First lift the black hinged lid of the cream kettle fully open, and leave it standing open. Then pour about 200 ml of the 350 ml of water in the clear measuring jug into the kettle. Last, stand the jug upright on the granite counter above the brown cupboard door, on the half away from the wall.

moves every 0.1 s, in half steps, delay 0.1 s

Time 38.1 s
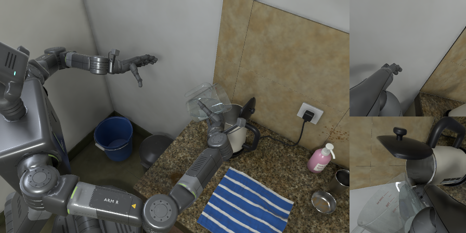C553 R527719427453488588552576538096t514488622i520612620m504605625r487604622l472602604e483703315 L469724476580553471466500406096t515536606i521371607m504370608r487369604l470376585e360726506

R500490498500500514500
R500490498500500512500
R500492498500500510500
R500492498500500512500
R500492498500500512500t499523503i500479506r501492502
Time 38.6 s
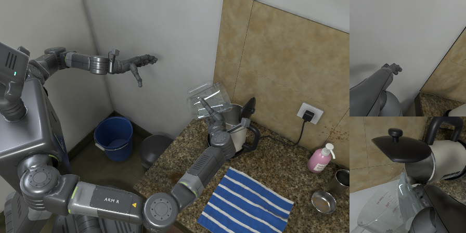C553 R527718427455483588544582538096t514488622i520612620m504605625r487604622l472602604e483704316 L469724476580553471466500406096t515536606i521371607m504370608r487369604l470376585e360726506

R498492498500500510500
R498492500501500508500e499510508
R498494500501500506500
hold
hold
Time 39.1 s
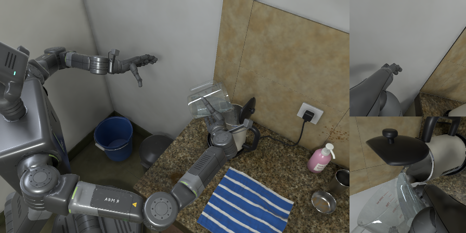C553 R528717427457480588537585538096t514488623i520612620m504605625r487604622l472602604e483705318 L469724476580553471466500406096t515536606i521371607m504370608r487369604l470376585e360726506

Rm501484501r501493501
hold
hold
hold
hold
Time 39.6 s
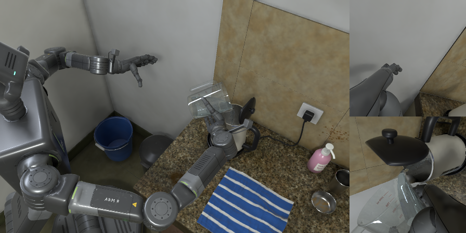C553 R528717427457480588537585538096t514488623i520612620m504605625r488604622l472602604e483705318 L469725476580553471466500406096t515536606i521371607m504370608r487369604l470376585e360726506

hold
hold
hold
hold
R498496498500500498500
